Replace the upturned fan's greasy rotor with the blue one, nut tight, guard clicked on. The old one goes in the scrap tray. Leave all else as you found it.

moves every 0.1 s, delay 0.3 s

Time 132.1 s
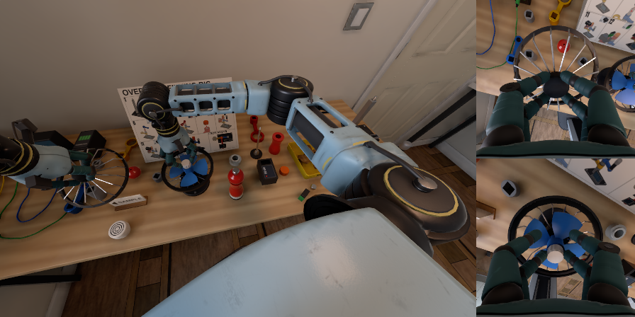C555 R453612328500600500585500552039t519472631i519528631m481519631r481480631e530558332 L399589301484593533590500544013t520514629i519485630m481484630r481516630e378555214 E469554

R510500496500555500500
hold
hold
R501499499
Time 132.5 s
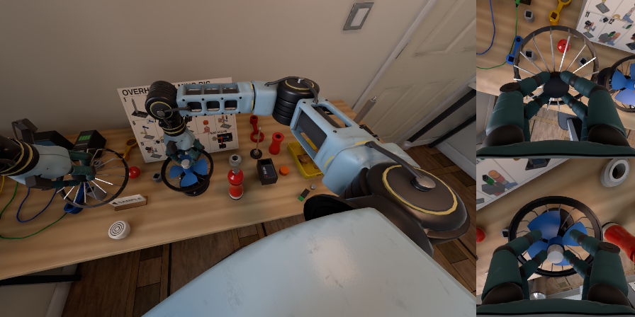C555 R456612329500600500596500471039t519472631i519528631m481519631r481480631e533560333 L399589301483593533590500544013t520514629i519485630m481484630r481516630e378555214 E469554

hold
hold
R501499499500505500500
R502499498500512500500
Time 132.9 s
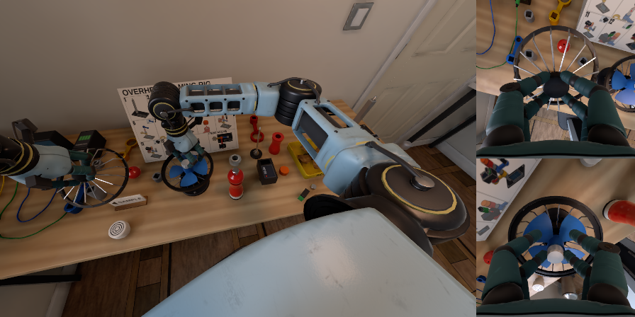C555 R458612328500600500584500446039t519472631i519528631m481519631r481480631e534560333 L399589301483593533590500544013t520514629i519485630m481484630r481516630e378555214 E469554

R503500497500521500500e500499500
R504500496500528500500
R504499495500533500500
R504499495500534500500
